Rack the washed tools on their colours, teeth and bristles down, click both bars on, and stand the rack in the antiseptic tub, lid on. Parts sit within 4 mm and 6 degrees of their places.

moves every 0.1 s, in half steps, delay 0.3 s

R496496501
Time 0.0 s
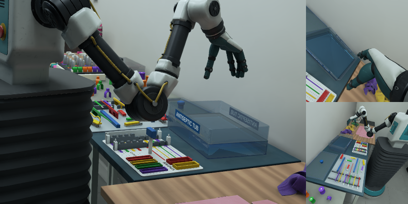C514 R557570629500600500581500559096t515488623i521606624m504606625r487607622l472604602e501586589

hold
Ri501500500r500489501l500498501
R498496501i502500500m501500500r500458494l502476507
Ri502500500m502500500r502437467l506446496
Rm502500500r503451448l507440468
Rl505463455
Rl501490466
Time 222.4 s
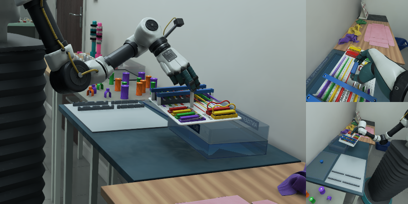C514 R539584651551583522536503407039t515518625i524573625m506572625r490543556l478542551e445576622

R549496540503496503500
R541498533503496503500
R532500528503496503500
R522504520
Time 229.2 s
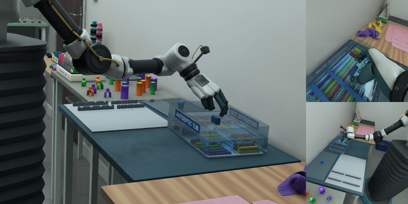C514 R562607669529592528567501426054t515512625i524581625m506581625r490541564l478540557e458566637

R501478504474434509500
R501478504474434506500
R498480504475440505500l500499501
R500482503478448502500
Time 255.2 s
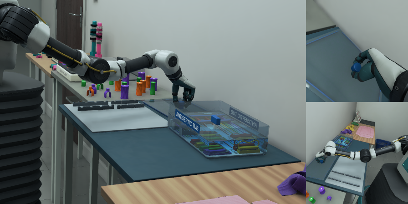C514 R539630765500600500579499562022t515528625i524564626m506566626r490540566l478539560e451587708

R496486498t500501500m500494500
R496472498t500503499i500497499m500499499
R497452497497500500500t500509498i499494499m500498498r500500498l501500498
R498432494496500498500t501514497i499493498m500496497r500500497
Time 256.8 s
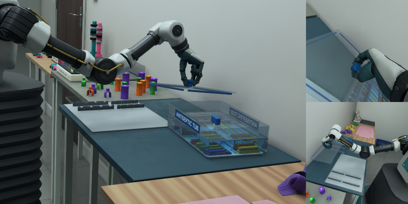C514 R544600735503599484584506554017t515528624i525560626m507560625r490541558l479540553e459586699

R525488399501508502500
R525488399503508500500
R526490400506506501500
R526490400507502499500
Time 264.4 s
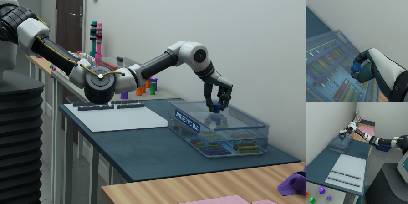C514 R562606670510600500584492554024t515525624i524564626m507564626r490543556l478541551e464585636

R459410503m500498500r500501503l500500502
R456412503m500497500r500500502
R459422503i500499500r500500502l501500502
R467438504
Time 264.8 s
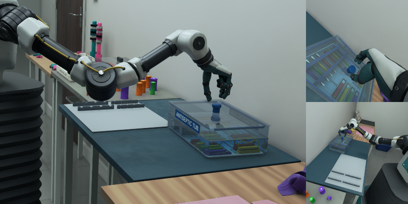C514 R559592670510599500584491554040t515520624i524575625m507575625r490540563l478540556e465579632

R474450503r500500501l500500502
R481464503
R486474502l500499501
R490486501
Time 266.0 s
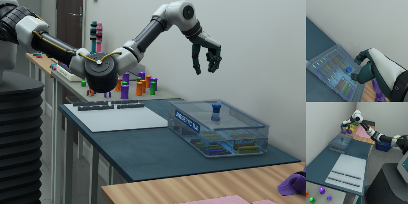C514 R550574671510599500584492554037t515521624i524573625m507573625r490541566l479539559e466573627

hold
hold
hold
hold
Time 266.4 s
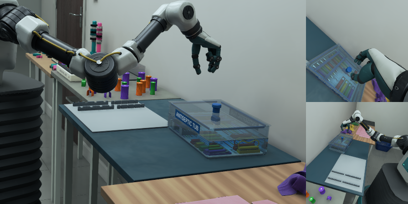C514 R550574671510599500584492554037t515521624i524573625m507573625r490541566l479539559e466573627

hold
hold
hold
hold
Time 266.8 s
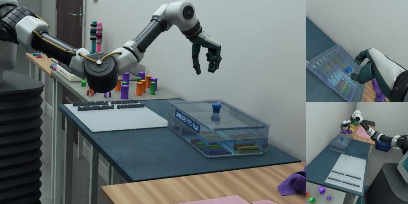C514 R550574671510599500584492554037t515521624i524573625m507573625r490541566l479539559e466573627

hold
hold
hold
hold
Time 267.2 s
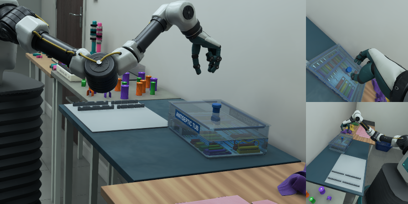C514 R550575671510599500584492554037t515521624i524573625m507573625r490541566l479539559e466573627

done
